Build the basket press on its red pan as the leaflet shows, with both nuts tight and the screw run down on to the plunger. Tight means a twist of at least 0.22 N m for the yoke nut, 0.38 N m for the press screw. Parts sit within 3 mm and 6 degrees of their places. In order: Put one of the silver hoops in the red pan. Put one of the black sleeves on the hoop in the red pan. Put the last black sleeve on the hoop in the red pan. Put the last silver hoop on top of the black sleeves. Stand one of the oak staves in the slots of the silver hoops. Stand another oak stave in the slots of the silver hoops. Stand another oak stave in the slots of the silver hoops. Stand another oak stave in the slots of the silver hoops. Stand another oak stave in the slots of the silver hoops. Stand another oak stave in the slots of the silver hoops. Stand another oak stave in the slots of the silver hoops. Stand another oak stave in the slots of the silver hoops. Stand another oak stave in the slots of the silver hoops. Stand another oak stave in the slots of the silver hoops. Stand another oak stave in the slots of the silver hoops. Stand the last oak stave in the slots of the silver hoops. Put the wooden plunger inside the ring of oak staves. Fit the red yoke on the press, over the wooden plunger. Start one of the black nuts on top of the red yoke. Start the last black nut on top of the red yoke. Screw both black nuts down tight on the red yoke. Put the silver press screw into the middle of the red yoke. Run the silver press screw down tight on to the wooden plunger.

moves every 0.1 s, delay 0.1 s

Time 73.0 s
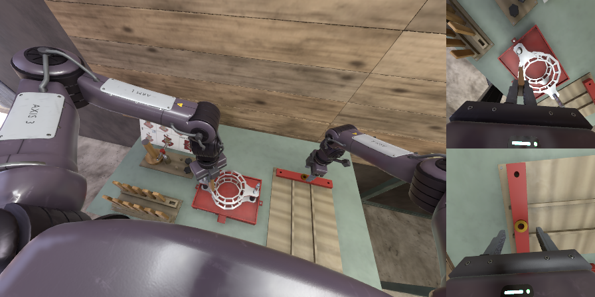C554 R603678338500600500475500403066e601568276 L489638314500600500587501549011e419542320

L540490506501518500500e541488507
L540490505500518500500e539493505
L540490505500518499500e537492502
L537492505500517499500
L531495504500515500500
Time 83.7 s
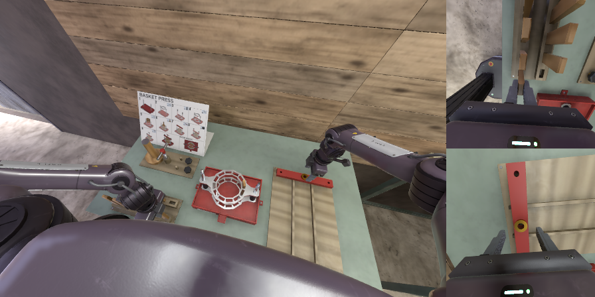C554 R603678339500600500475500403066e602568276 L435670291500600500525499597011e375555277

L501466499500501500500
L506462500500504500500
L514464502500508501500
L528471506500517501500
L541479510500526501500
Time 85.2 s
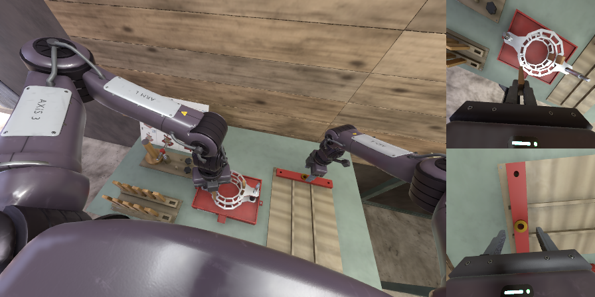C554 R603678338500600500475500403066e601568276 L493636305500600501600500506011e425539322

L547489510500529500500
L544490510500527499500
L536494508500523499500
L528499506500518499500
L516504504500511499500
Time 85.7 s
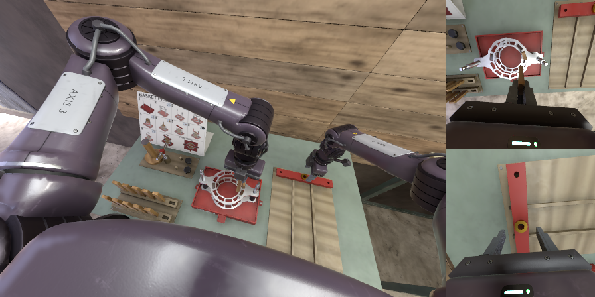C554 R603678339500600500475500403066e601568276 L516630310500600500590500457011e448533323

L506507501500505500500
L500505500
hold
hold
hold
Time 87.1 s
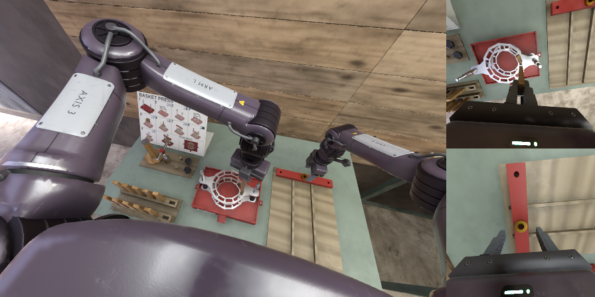C554 R603678339500600500475500403066e601568276 L519632311500600500587500450011e452534323

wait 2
L499505499
L499511499499500499500
L499519500
L499524500
L499523499e506510501
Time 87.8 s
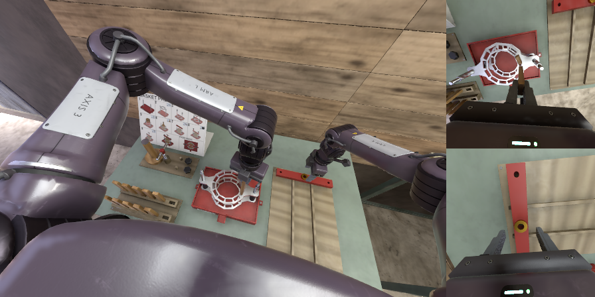C554 R603678339500600500475500403066e601568276 L519638311500600499587499450011e453537324

L499521499e507508500
L499525499
L499531499
L499533500
L499533500
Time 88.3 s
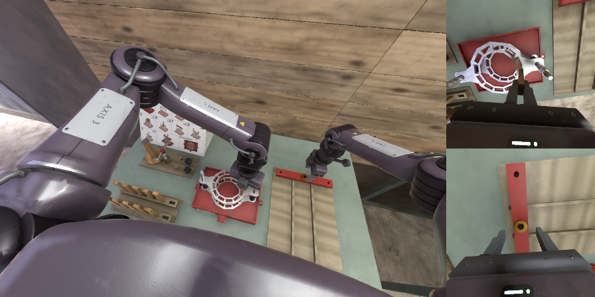C554 R603678339500600500475500403066e601568276 L519653311500600499587499450011e456544324

L499528500
L499522500
L499515500
L499510500
L499506500
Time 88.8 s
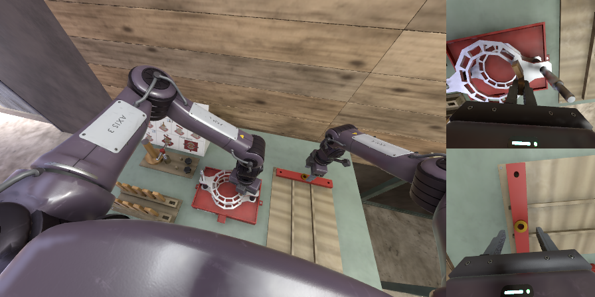C554 R603678339500600500475500403066e601568276 L519665311500600499587499450011e459553324

hold
hold
hold
L499500500500500500519
hold
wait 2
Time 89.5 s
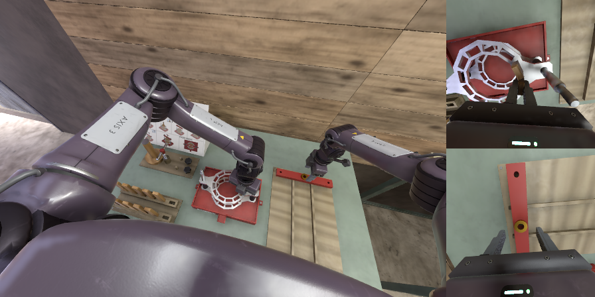C554 R603678339500600500475500403066e601568276 L519666311500600498587499450011e459554324

hold
hold
hold
hold
L499497499
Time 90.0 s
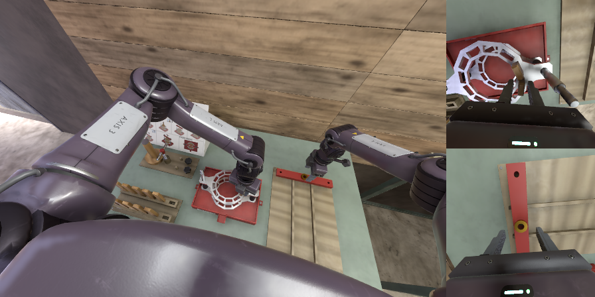C554 R603678338500600500475500403066e601568276 L519666311500600499587499450030e459554324

L499492499
L499482499
L499471499
L492468499500496500500
L481473499500490500500e478481502
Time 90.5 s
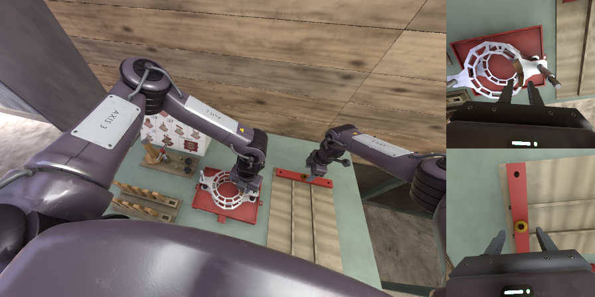C554 R603678338500600500475500403066e601568276 L518656311501600499587499451030e457549324

L468483499500483500500e467487502
L455494499500476500500e456495501
L448502499500471500500
L446505499500470500500
L446506498500471501500
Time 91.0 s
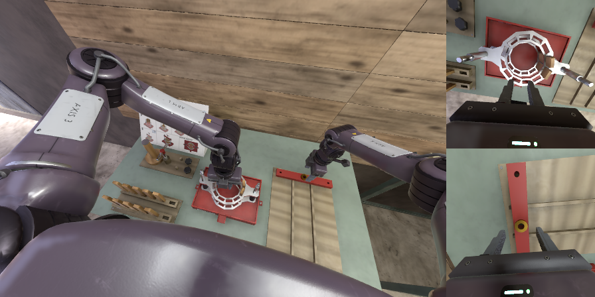C554 R603679339500600500475500403066e601568276 L497651311501600499600499491030e437545325

L448505498500471501500
L448505498500470500500
L447505498500470500500e447502474
L447505498500471500500e447506468
L448505499500471501500e447511461
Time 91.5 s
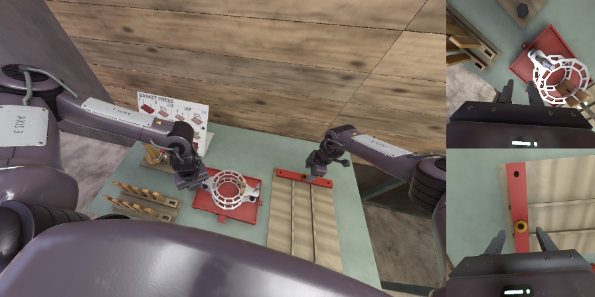C554 R603678338500600500475500403066e601568276 L468653311501600500589499546030e406547314

Re497502502 L447505498500470501500e451510454
L446506498500470501500e455508450
L449506498500472500500
L451504499500473500500
L457506499500475501500
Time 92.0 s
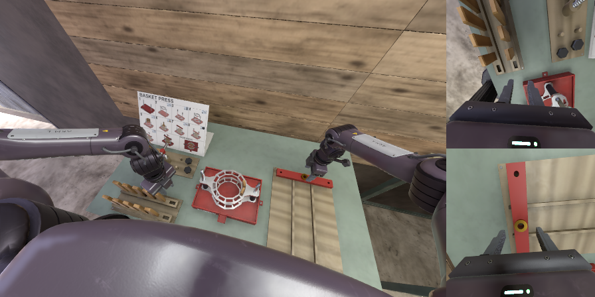C554 R603678339500600500475500403066e602568276 L440655310501600500551499586030e380552288

L465508499500480501500
L477509500500487501500
L489509499500494500500
L497508499501498500500
hold
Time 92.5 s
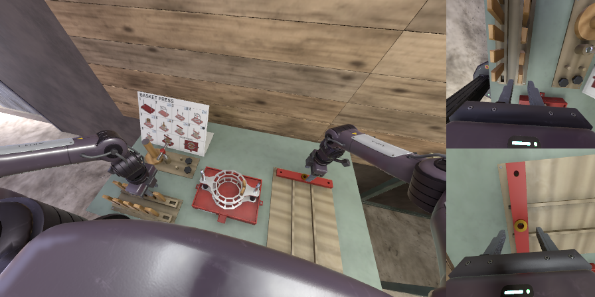C554 R603678339500600500475500403066e602568276 L426659310500600500526500597030e374552273

hold
hold
L500500499
hold
L502500499
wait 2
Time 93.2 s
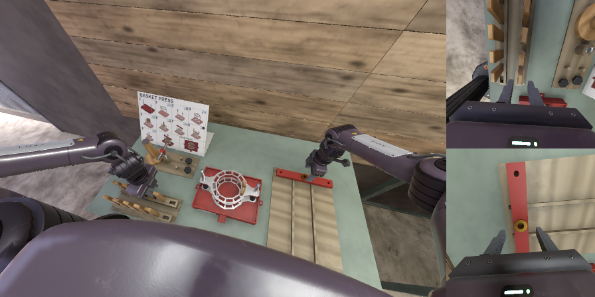C554 R603678339500600500475500403066e602568276 L426659311500600501526499597030e374552273

hold
L501507498499500500500
L501515498
L501523499
L501527499
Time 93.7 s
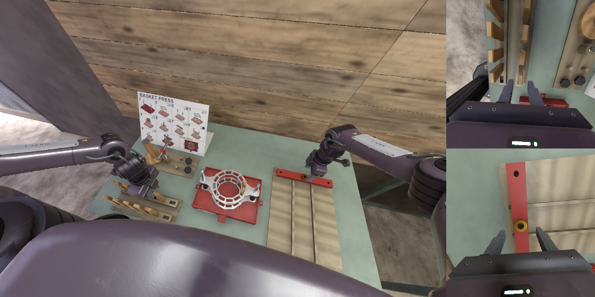C554 R603678339500600500475500403066e602568276 L427662310500600500526500597030e375553276

L500522499
L500514498
hold
L500502499
hold
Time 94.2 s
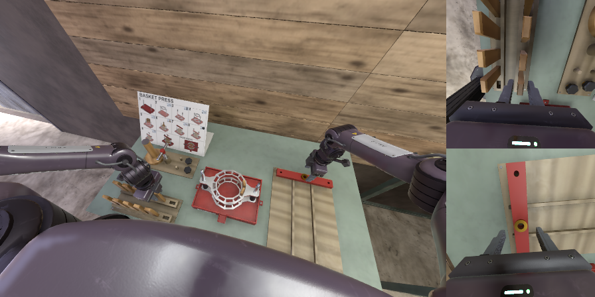C554 R603678339500600500475500403066e602568276 L427672310500600500526500597030e377554281

hold
L501500499500500500470
hold
hold
hold
hold
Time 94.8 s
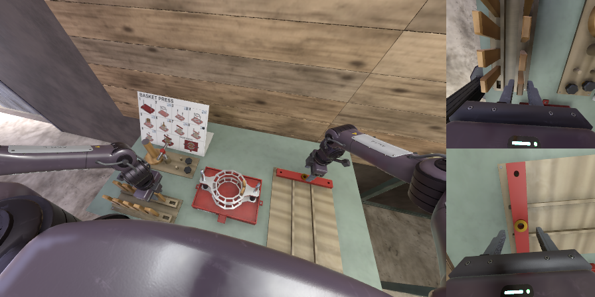C554 R603678339500600500475500403066e602568276 L427672310500600500525500597020e377554281

hold
L500500499
L500494499
L500486499
L500473499
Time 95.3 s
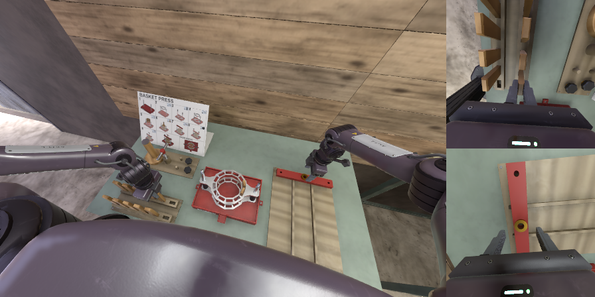C554 R603678339500600500475500403066e602568276 L427670310500600500526500597011e377554280

L502462498
L510460499500502501500
L520464499500505501500
L535473500500508500500
L548481501500511500500
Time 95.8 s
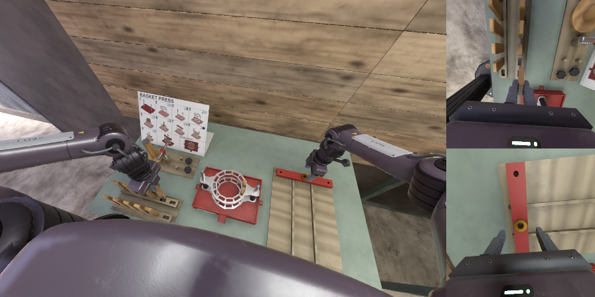C554 R603678339500600500475500403066e602568276 L433650311500600500530500595011e375552275

L554486500499513501500
L555488500499513500500e537494558
L554488500500513500500
L554488500501513499500e548490548
L554489502500512499500e554486543
